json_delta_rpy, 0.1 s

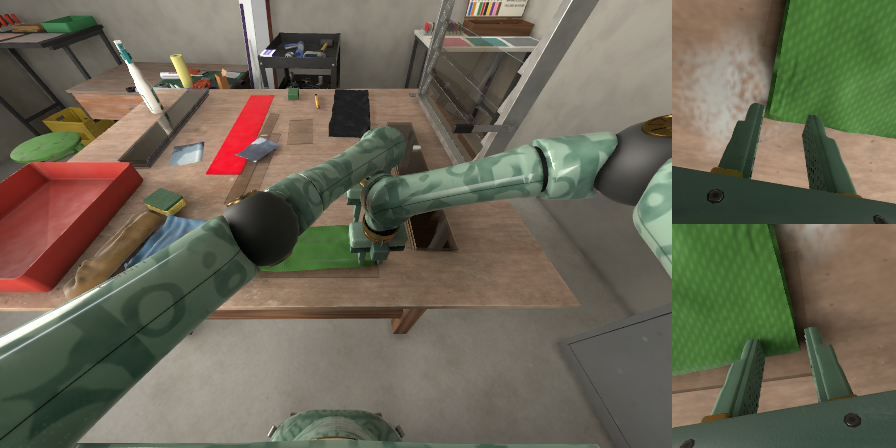R 470 -82 24, 6 2 -100, 6 -100 -1, 34. L 582 -73 40, -2 7 -100, -5 100 7, 32. Base. Head 0 50. Camera 182 0 497, 64 0 -77, 0 -100 0

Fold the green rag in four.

{}
